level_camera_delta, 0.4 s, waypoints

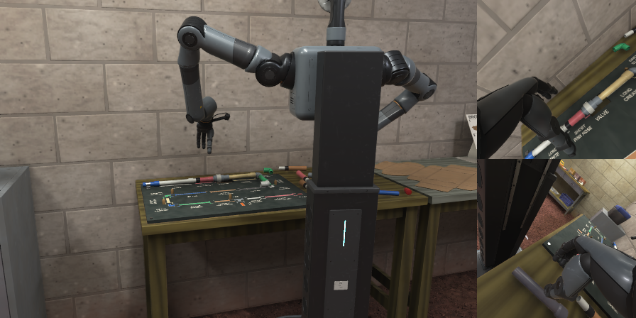R 387 471 1601, 0 100 -1, -86 0 -51, 50, tips 17 13 124, 27 80 125, 6 80 125, -13 40 66. L -135 362 1752, -1 100 0, 19 0 -98, 96, tips 17 13 122, 29 -106 123, 6 -107 125, -18 -107 121. Base. Camera 543, 0 23 97, 100 0 0

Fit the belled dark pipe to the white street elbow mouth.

R500500500t500500500i500500500m500500500r500500500 L499500500500500500500 B500500418
